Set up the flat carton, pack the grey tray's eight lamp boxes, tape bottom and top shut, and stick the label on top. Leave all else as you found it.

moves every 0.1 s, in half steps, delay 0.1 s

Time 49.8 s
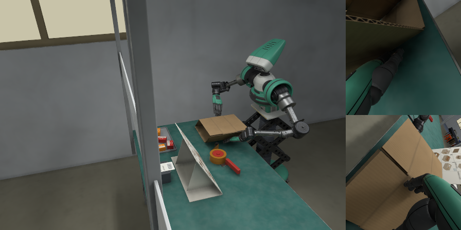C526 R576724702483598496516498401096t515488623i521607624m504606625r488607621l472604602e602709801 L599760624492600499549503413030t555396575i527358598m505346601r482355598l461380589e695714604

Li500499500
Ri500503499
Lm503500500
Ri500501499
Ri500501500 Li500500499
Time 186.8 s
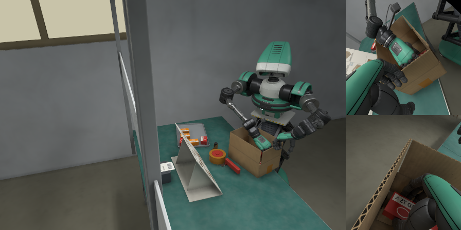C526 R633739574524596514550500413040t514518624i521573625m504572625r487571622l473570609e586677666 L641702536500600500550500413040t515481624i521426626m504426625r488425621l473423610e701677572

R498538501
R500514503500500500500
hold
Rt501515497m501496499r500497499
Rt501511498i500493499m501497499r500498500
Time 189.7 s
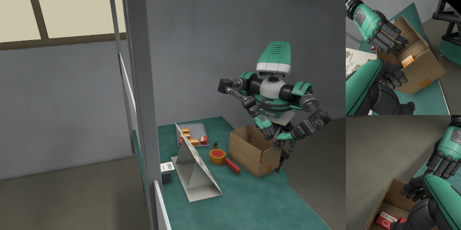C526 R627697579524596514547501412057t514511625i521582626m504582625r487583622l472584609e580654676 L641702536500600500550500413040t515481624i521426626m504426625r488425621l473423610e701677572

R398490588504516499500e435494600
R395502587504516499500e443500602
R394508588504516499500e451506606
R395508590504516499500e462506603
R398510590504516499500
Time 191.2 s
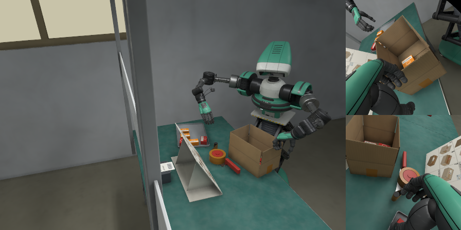C526 R549710645529595510512507401057t514511625i521582626m504582625r487583622l472584609e563666741 L641702536500600500550500413040t515481624i521426626m504426625r488425621l473423610e701677572

R402540582503510500500e506512525
R403544584503508500500e503512515
R406548582502508499500e501512504
R411564575502508499500
R418580568
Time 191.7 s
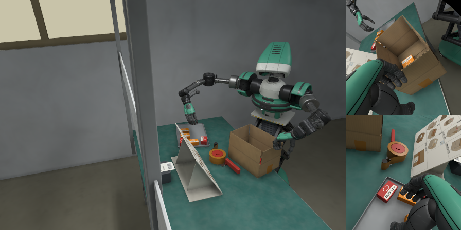C526 R524722666531595509504508400057t514511625i521582626m504582625r487583622l472584609e564670744 L641702536500600500550500413040t515481624i521426626m504426625r488425621l473423610e702677572

R430598559
R441598551501500502500
R464564532
R487524512
hold
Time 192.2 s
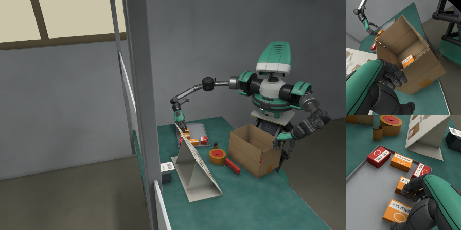C526 R510742679531594509503509400057t514511625i521582626m504582625r487583622l472584609e562677737 L640702536500600500550500413040t515481624i521426626m504426625r488425621l473423610e701677572

hold
hold
hold
R499536498t501506500i500495500m500495500r500495500l500495500
R500564500500498500500
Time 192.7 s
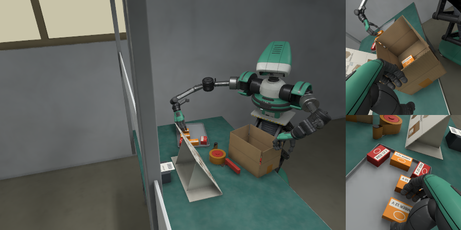C526 R510742679531595509503509400057t514511625i521582626m504582625r487583622l472584609e562677737 L641702536500600500550500413040t515481624i521426626m504426625r488425621l473423610e701677572

R502554499i500495500m500495500r500495500l500495500
R500520500t500504500i500495500m500495500r500495500l500495500
Rt500504500i500494500m500495500r500495500l500495500
Rt500504500i500494500m500495500r500495500l500495500
Rt500501500i500499500m501500500r500494500l500495500
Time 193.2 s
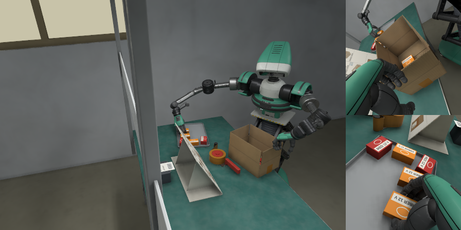C526 R510751679531595510504509400043t515517625i521574626m504575625r487574622l473576609e562681734 L641702536500600500550500413040t515481624i521426626m504426625r488425621l473423610e701677572

Rt500507499i500497499m500500499r500499500
Rt500513498i500495499m500499500r500499500
Rt500517497i500493498m500497499r500498499
R505492496t500515497e498488504
R526454478t500516497i500491498m500495499l500498500
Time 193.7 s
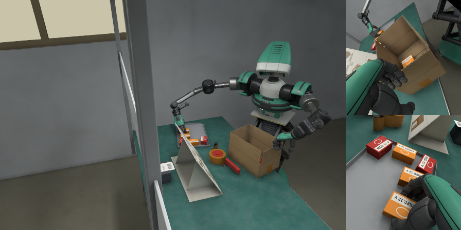C526 R510751679530595510504509400041t516518624i521574625m504574625r487573622l473572609e562680734 L641702536500600500550500413040t515481624i521426626m504426625r488425621l473423610e701677572

R552414459i500491499r501498500
R571394445500498500500
R582402439500496500500t499515497
R590418431500494500500e506468518
R596432424500492500500
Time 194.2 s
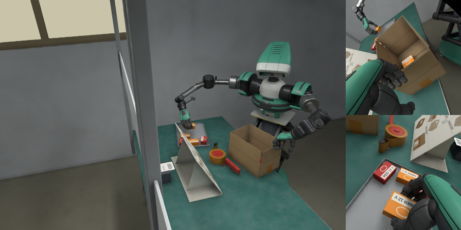C526 R526730667530595510505509401040t516518624i521573626m504574625r488573622l472571609e564671745 L641702536500600500550500413040t515481624i521426626m504426625r488425621l473423610e701677572

R599440422499492498500
R602446422499492498500
R603446421499490498500
R602446420500490500500e490474460
R603446421500490500500e491470454
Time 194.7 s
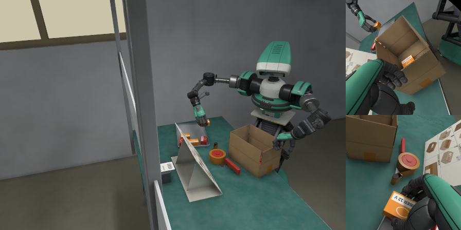C526 R551716647529595513513509401040t516518624i521573626m504574625r488573622l472571609e563666740 L641702536500600500550500413040t515481624i521426626m504426625r488425621l473423610e701677572

R602446420500490500500e492468446
R603446421499490498500
R603446421499490498500
R603452421499490498500e500470423
R604456418500488500500e507466412
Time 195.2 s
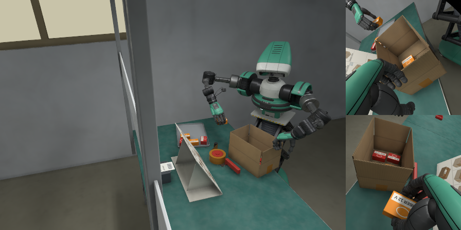C526 R578702626528595515522509403040t516518624i521573626m504574625r488573622l472571609e562658723 L641702536500600500550500413040t515481624i521426626m504426625r488425621l473423610e701677572

R607466416500484500500e513470403
R611474415499482498500e521476397
R611484415499478498500e529484391
R609492415499476498500e538494387
R604516418500478500500e543504394
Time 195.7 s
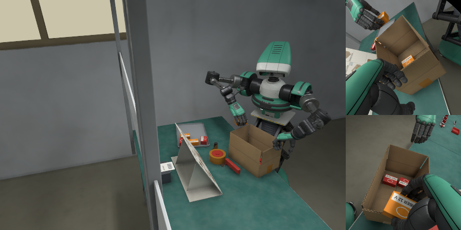C526 R603695607526595519536509407040t516518624i521573626m504574625r488573622l472571609e566653701 L641702536500600500550500413040t515481624i521426626m504426625r488425621l473423610e701677572

R593546427497480500500e544520401
R565588450497486500500t498515498l501499500e527542433
R534620472497492500500e510556463
R510636490e498564484
R500640500e495564494
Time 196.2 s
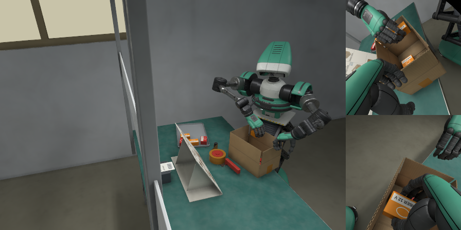C526 R623710591523595523550509414040t515518625i521573626m504573625r488573622l473571609e575659680 L641702536500600500550500413040t515481624i521426626m504426625r488425621l473423610e701677572

R497640502e500564493
R498636501e504564492
R500610503e506556491
R498580501e505542494
R498542501
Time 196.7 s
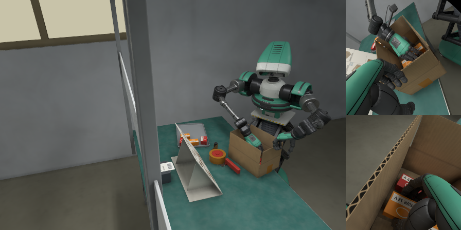C526 R623746591523595523550509414040t515518625i521573626m504573625r488573622l473571609e576677677 L641702536500600500550500413040t515481624i521426626m504426625r488425621l473423610e701677572

Rt500516497l499500500
hold
R500498500
Rt500512498i500494499m500497499
Rt500504500i500498500m500499500r500499500
Rt500499500i500501500m500501500r500501500l500501500
